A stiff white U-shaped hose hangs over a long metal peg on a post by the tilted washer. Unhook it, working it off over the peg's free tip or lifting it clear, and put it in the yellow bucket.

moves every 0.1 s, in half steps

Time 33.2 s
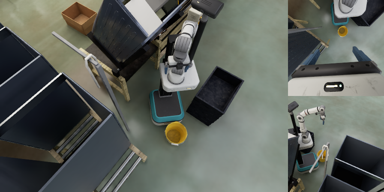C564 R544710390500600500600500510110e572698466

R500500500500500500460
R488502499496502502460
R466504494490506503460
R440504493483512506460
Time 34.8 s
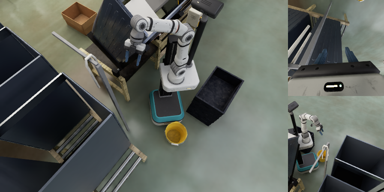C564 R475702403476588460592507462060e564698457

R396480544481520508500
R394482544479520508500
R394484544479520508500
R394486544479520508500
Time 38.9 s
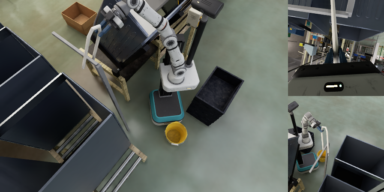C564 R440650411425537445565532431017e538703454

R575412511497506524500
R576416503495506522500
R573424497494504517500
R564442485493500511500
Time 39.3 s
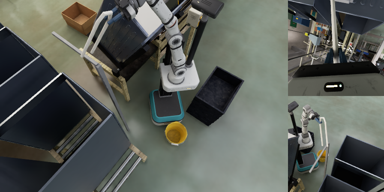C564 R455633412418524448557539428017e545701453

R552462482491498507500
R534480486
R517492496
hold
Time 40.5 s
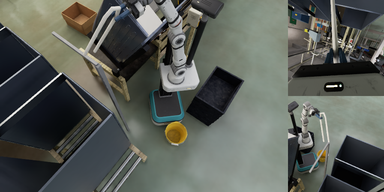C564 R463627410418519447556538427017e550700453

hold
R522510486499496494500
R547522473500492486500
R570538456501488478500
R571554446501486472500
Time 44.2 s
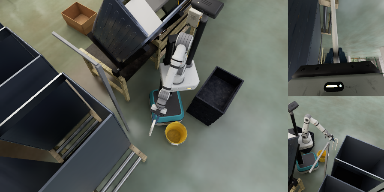C564 R513803338470569434593506464017e560700440

R539612497500488498500
R538612498502486498500
R536612500502486498500
R538612502502486498500
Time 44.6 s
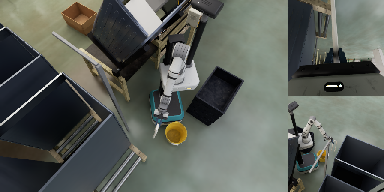C564 R521826337476570432596506472017e554706423

R538612502502484496500
R538610504502484496500
R538610506500484496500
R539612509500484496500
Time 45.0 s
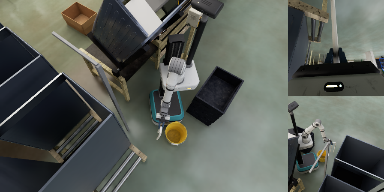C564 R529849338486571431599504483017e547718404

R539612511500484496500
R539610513503484494500
R541610515503484494500
R541610515501482494500
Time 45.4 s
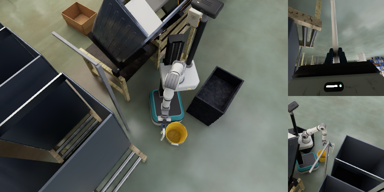C564 R537872340496572431600500494017e541736386

R540610517500482496500
R540608519501484494500
R542608519501484494500
R542608521501484494500
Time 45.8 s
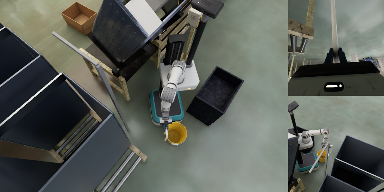C564 R544892343506572431600497505017e537760373

R542608523501484494500
R541606525501486494500
R541606527501486494500
R543606527501486494500
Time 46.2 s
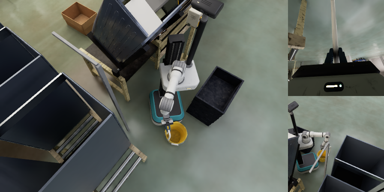C564 R554917348517571432598492517017e536784366

R543606529501484492500
R543604531501484492500
R542604533501486492500
R544602533501488492500
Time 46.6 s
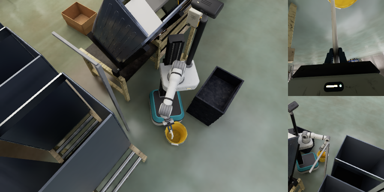C564 R563938354529570435595487527017e537808366

R546602534501488492500
R544602535501486492500
R542598535501486492500
R538590535501488492500
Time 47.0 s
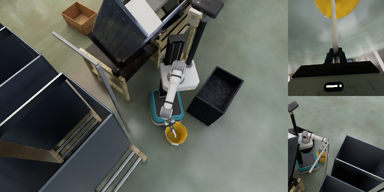C564 R572960361539569438591481536017e540831369

R533574530501492494500
R527558525501494494500
R516532514
R505512507
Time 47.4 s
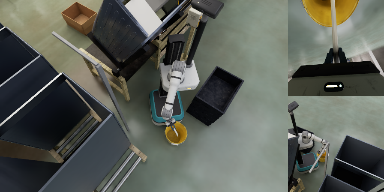C564 R578972366544567440589477540017e544844374

hold
R498498500500498500500
hold
hold
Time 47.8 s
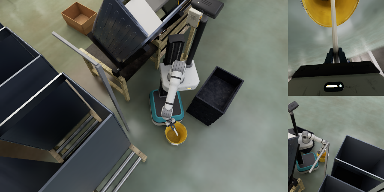C564 R578972366545567441588477541017e543844374

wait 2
R500500500
R498500500
hold
R498500500
hold
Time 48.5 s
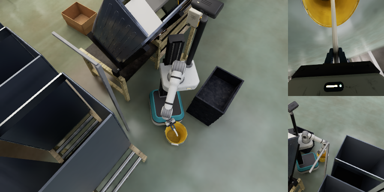C564 R577972366545567441588477541017e543844374

hold
R500502500
R500508500e500508500
R500518500e500518498
R500530500e500530498
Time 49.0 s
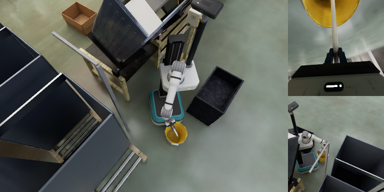C564 R577974366545567441588477541017e543846375

R500540500e500540500
R500548500e502548502
R500554500e502552504
R500550500e502548502
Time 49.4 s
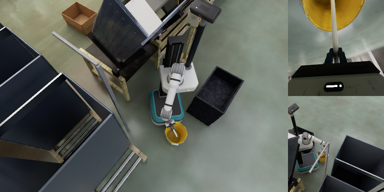C564 R577984366545567441588477541017e543855375

R500544502e500544500
R500542502e500542498
R500546502e500546500
R500544500e500544500
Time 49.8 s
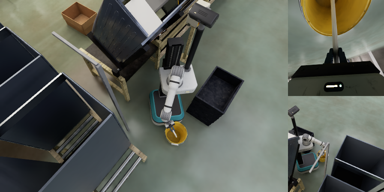C564 R577994366545567441588477541017e543865375

R500544500e500544500
R500544500e500544500
R500542502e500542498
R500544500e500544500
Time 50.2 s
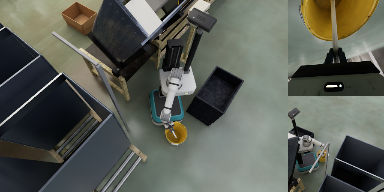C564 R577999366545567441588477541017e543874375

R500542500e500542498
R500544500e500544500
R500542500e500542498
R500546500e500546500
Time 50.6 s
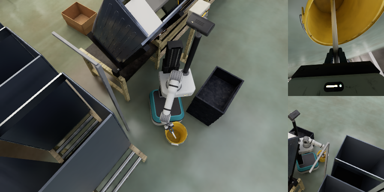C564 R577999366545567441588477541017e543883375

R500546500e500546500
R500544500e500544500
R500540500e500542498
R500534500e498536496
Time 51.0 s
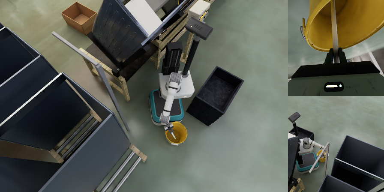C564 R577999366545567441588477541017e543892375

R500526500e499528494
R500514500
hold
hold
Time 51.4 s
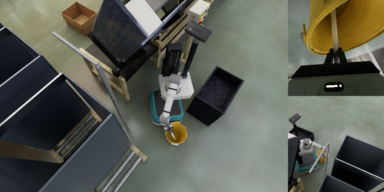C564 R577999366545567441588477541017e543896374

hold
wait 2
R500502500
R500506500
R500510500
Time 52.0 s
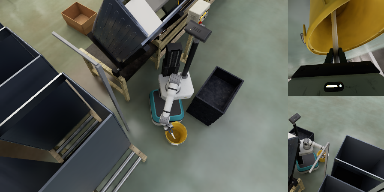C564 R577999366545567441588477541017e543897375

R500512500
R500512502
R500512502
R500498500
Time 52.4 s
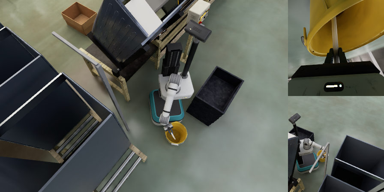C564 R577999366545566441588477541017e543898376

hold
hold
hold
hold
hold
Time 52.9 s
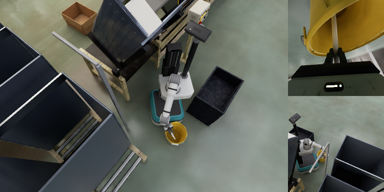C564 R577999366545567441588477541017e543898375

R500500502500500500539
hold
hold
hold
hold
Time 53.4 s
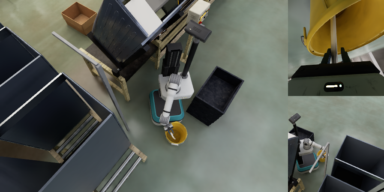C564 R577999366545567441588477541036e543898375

hold
hold
hold
R500498500
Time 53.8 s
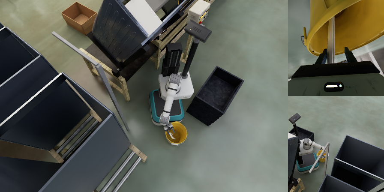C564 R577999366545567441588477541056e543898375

hold
R498494502500500500510
R495486505
R490472513500500500522
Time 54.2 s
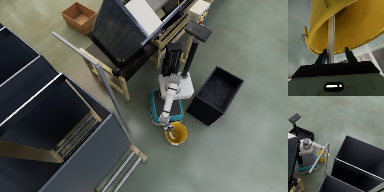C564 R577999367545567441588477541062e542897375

R484454518
R479432524500500500521
R479412526
R481398526
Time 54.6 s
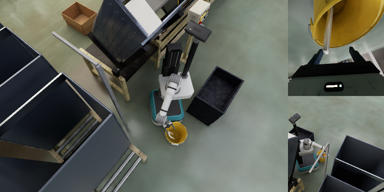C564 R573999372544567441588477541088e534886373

R485394522
R488400515
R493418509
R498442504
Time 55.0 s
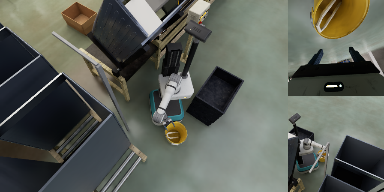C564 R571991375544567441589477541088e526870372

R500470502
hold
hold
hold
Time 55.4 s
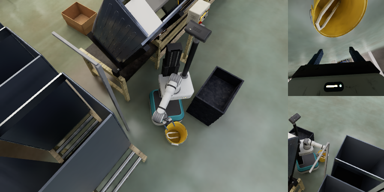C564 R571989375545567441588477541088e525866371

hold
hold
hold
hold
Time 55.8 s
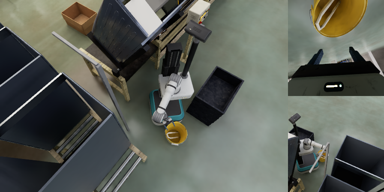C564 R571989375545567441588477541088e525866371

hold
hold
hold
hold
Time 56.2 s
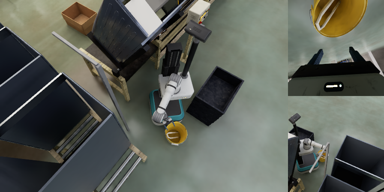C564 R571989375545567441588477541088e525866371

done
